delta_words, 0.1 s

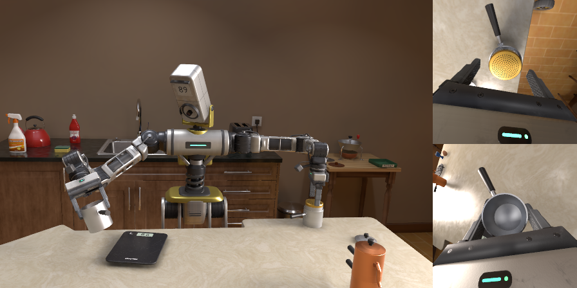R -391 498 1162, 51 64 -57, -85 31 -42, 81. L 431 543 1465, 0 100 0, 7 0 100, 100. Base. Camera 661, 1 22 98, 100 -4 0

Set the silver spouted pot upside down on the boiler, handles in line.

R right 57 up 10 away 10 tipnear 2 ccw 3 tipright 9 close 10 L left 12 up 30 near 9 tipnear 1 tipleft 3 open 4 B500500500
